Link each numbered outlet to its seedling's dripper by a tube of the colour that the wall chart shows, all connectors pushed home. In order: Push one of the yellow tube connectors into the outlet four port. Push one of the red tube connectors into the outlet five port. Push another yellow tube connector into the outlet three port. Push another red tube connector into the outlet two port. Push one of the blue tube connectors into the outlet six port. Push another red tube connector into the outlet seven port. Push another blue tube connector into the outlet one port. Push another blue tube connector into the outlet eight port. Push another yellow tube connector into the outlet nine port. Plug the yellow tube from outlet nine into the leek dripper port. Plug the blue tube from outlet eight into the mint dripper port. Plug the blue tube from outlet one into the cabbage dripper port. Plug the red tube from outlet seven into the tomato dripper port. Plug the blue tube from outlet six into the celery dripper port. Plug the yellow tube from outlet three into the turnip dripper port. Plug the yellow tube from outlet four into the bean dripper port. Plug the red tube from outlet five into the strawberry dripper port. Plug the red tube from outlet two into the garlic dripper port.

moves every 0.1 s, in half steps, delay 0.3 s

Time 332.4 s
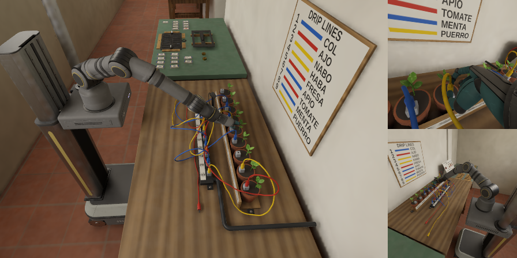C545 R545675430540579546578498437001t515528590i522546591m505538553e438600433

hold
Rt503511496i495491494
hold
hold
Rt504512494i500490493
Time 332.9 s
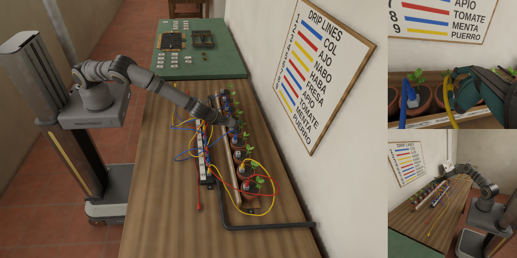C545 R545675430532579552587498450002t514528590i521547591m505538553e438604429

hold
hold
Ri502490494
hold
R497504502498500497500t501516491i503485491
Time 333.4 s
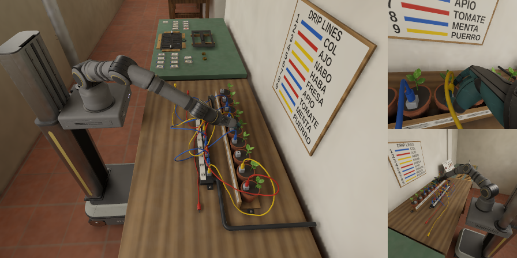C545 R545675430532579552587497450003t517528591i515549591m505538553e438605429

R497508502496500493500t501518489i503483489
R498512504492500495500t501520488i503482488
R499516503493498500500
R500516504491500501500
R499516503492504498500
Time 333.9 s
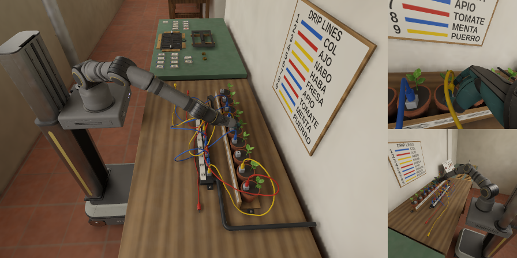C545 R545675430534580550587494450003t517528591i515549591m505538553e437605427

R498516504495508496500
R497518502503510493500
R498518501510510496500
R500520500513510501500
R501522502511508510500
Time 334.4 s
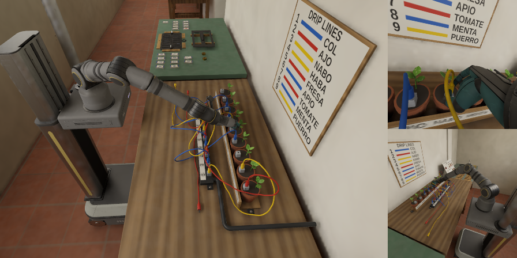C545 R545676430538581545585490448002t518528590i516549591m505538553e436605427

R502522503505510516500
R503516505497510514500
R501512506489510509500
R501514506489510502500
R500516504492510495500t499519489
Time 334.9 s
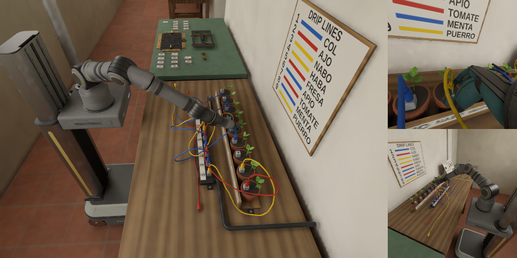C545 R545677430537580547581496441002t519529590i516549591m505538553e438603431

R500514504499510494500
R499514503502510496500
R501514502504508500500
hold
hold
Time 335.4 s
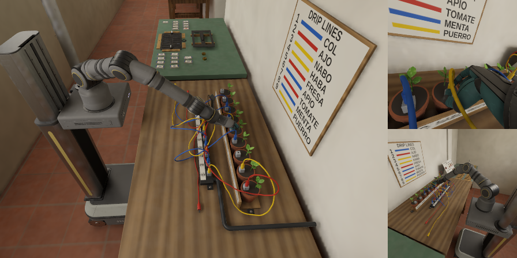C545 R545677430543581540576492436002t518529590i516550592m505538553e438602432

hold
R501508502t499510495i502489494
R499502503503500501500t500501500i500499500
R500500504t500499500i500501500
R499496503502500499500t500498500i499502500
R496490498t499497500i499502500
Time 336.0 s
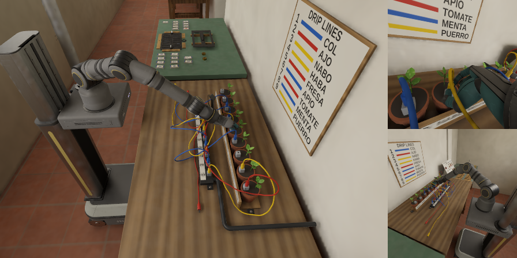C545 R545678430543581541575493434002t518529590i517550592m505538553e438601432

R490480492t499496500i499502500
R487474487t498495501i499505499m500499503
R486472485t498496500i499505499m500500505
R491480489t498498500i499503499m500500505
Rt498499500i499501500m500500505
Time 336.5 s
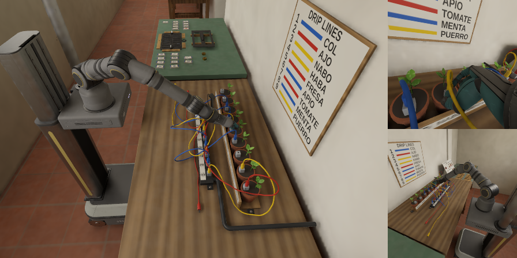C545 R544675429544580541575493434009t517524590i515554592m505538553e436599431

Rm500499504
Rm500499504
hold
hold
R505504504501500502500
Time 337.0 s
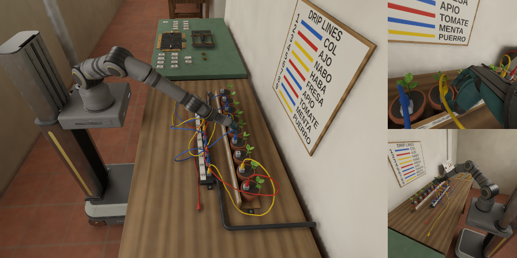C545 R543673428544580541575493434012t515522590i514557591m505536562e435597431

R511508507504500502500
R514512510507500503500
R515510512507500503500
R510508508
R505502504503500501500
hold
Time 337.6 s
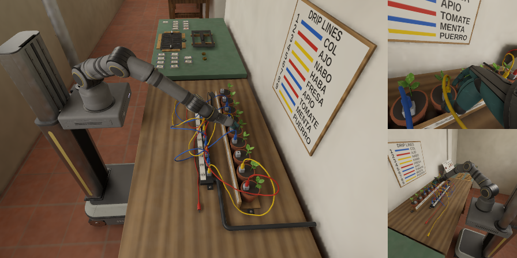C545 R544674429542579543575496434012t515522590i514557591m505536562e437599433

R500500500
hold
hold
Rt500505500i501495500
hold
Ri501495500
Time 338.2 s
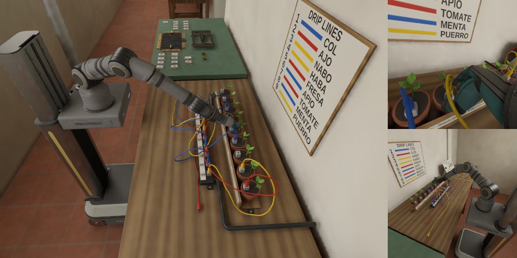C545 R545675430542579544575497434012t515522590i514557591m505536562e438599434

Ri500495500
Ri500495500
Rt500501500i500495500
Rt500498500i500499500
Rt500502498i501496497m500500499
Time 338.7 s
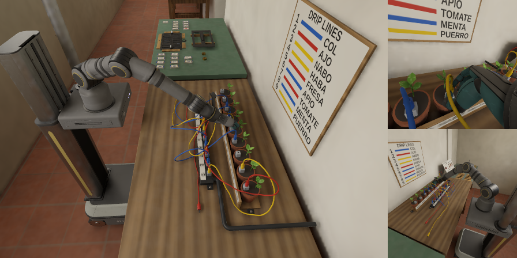C545 R545675430542579544575497434003t515527591i515549592m505536562e438599434

Rt501507496i502492495m500500497
Rt501510495i502490494
Rm500500497
Rt501510496i502488494m500500497
hold
Rm500500497
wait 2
R499502503497500499500t502516491i503484489m500500498
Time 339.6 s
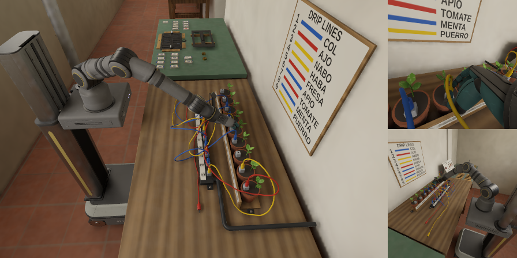C545 R545675430542579544575497434002t515528590i515548592m505536556e438599434

R499506503494500499500t502518489i504482487
R499508503494500501500t502519489i504481487m500501498
R501508502495500503500
R499510503494504501500m500501499
R498512504492508495500
R498514504496510493500
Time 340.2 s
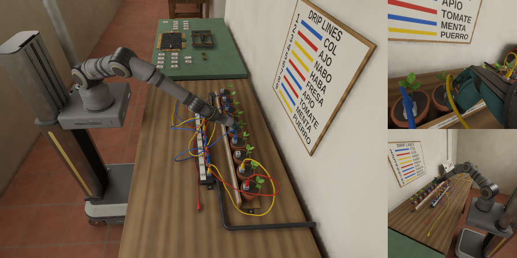C545 R545675430542580542575495434002t515528590i515549592m505537553e438599435

R497514502502512492500
R498516501510512496500e493516474
R498518501513512501500e505510497
R498526501509512511500e519498538
R503520501504512514500t502518490i505480485e529488572
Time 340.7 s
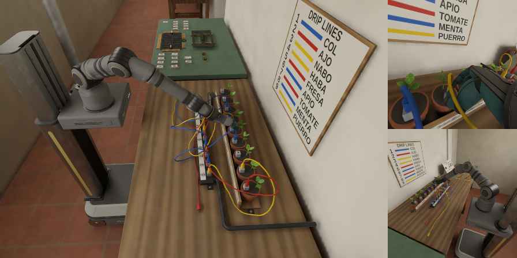C545 R545675430548579538570492429002t515528589i515549593m505538553e437599432

R505514504497512511500
R506508506492512505500
R504510507493512500500
R503510505495512496500
R503510505500508496500
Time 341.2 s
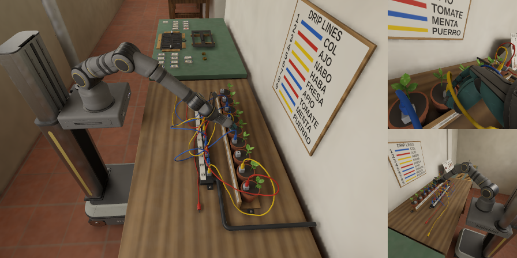C545 R545676429547581536564497423002t516529589i515549592m505538553e441597442

hold
hold
hold
Rt502517492
hold
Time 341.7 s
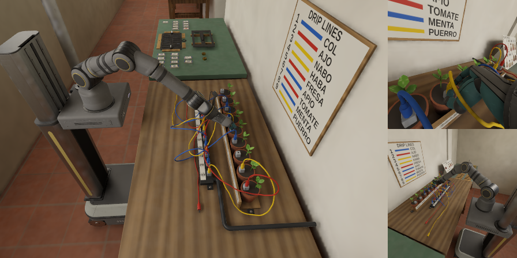C545 R545676429551580532559494420002t515529589i515549592m505538553e440597441

R505508504t501509496i503489493
R505502504t500500499i500499500
R505498504t499499500i498501500
Rt500499500i496502500
R500494500t500498500i498503500
R492486495t500496501i499503500
R485478491t499493502i498507499m500499503
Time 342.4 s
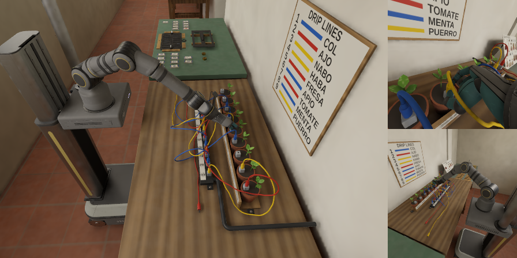C545 R545676430551580532560495420003t515528589i516550593m505538553e440597442

R481472488t500496501m500499506
R484476489i500503499m500499506
R491484494m500500505
Rm500500504
hold
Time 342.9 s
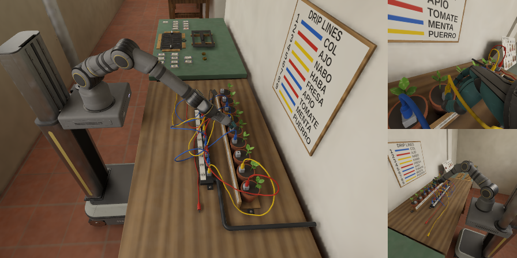C545 R543673428551580532559494420012t515522590i514557592m505536557e438593441

Rt499500500
hold
R498496497
R487478491t500500501
R476454484t500500501
R465420482502496499500
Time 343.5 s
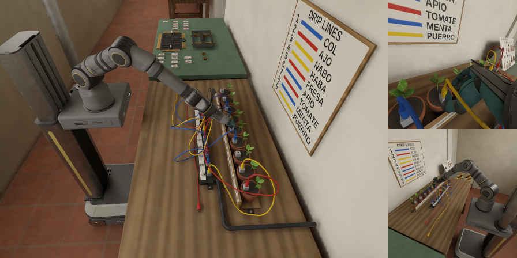C545 R542672428551580532560495420012t514522590i515557591m505536562e437592441

R462396484503490501500
R457386503506476501500
R455394526508464502500e441440523
R448418549511456503500e441452504
R446442565513452501500e448464497
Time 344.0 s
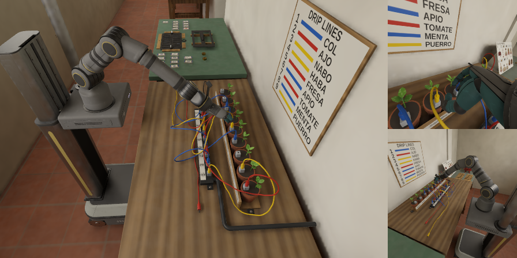C545 R536656426549580536564495423012t514522591i515557591m505536562e429581445

R446464576513450501500
R447476581513448501500
R446484583513448501500
R445486586514450503500
R443488590514450503500
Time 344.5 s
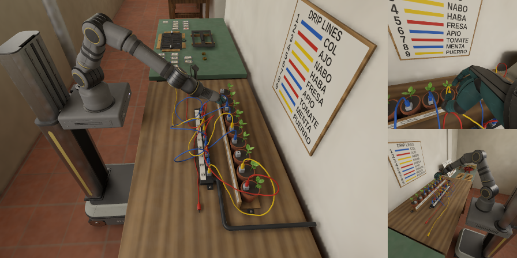C545 R524643439533576555585501447012t514522591i515557591m505536562e418573445

R443490593514450503500
R447492588511456503500
R455492575510464501500
R470494550
hold
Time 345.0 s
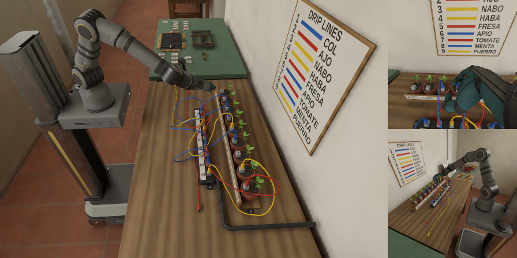C545 R512640458510571569598506480012t514522591i515557591m505536562e414571445

R495500508
R498500501500498500500
R500500500
hold
B499504500
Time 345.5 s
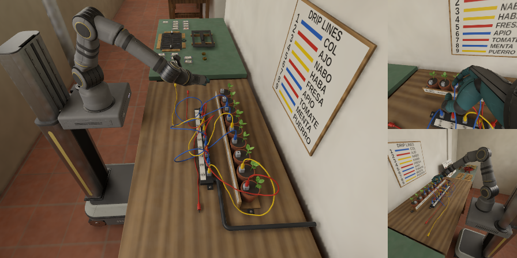C545 R508640464503569572599506489012t514522591i515557591m505536562e413570446

B497514500
B493529500
B490543500
B488553500
B487557500
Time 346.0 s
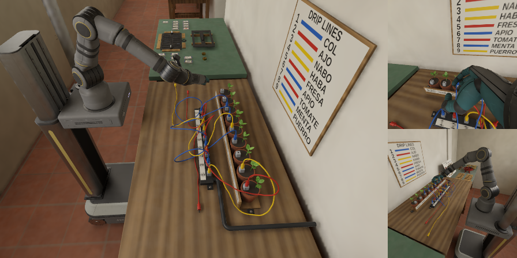C545 R506640469503569572599506490012t514522591i515557591m505536562e411570452

B487556500
B488550500
B491540500
B494526500
hold
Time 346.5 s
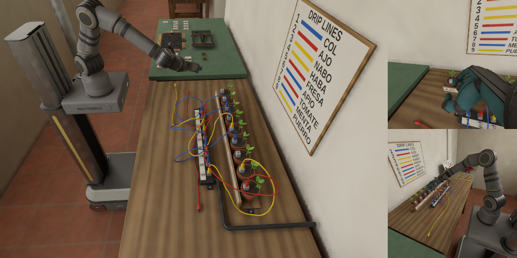C545 R498640497503570572599506490012t514522591i515557591m505536562e404570479

hold
hold
hold
hold
hold
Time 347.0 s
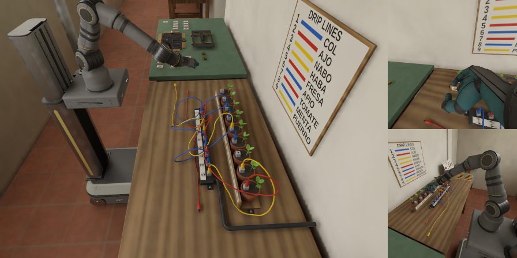C545 R497640503503569572599506490012t514522591i515557591m505536562e402570485

hold
R490508518
R475516539500498500500
R460526568500496500500
R450536586503494501500
R450550600503492501500
